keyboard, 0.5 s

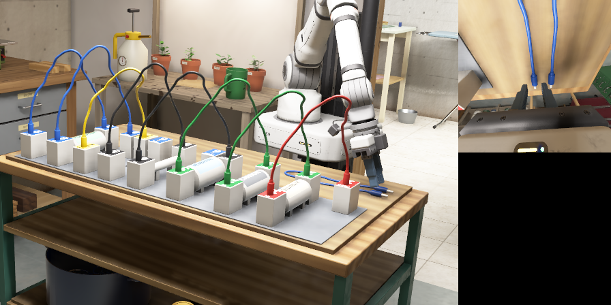R 398 511 1588, 29 94 -18, 54 0 84, 28. Base. Camera 1424, 2 28 96, 100 -6 0

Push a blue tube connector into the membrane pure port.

> a1 f25
